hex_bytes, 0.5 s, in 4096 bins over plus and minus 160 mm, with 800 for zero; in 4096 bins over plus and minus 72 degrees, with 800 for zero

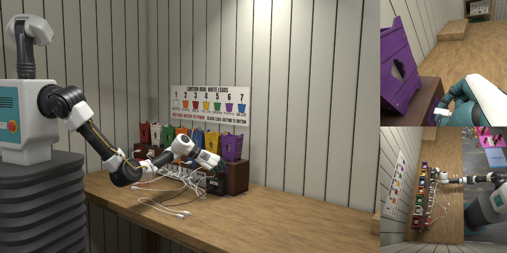R 143 408 1481, 51 69 51, 72 -1 -70, 0, tips 15 38 123, 18 59 125, 7 45 63, -10 43 56, -22 41 51. Base. Camera 530, 0 14 99, 100 0 0

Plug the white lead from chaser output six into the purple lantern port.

8067F2812800800800FEB8148028008077F37F7800800800800800800800800800800800800
